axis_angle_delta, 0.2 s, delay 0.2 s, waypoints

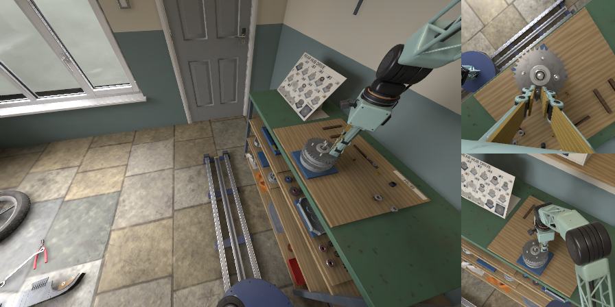R 653 356 146, 0 0 -100, 93 36 0, 17. Camera 25 272 646, 38 52 -77, 81 -59 0

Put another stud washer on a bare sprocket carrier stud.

position: 0.0 0.0 0.0; rotation: 0.24 -0.65 -0.72 0.1; gripper: 2.8
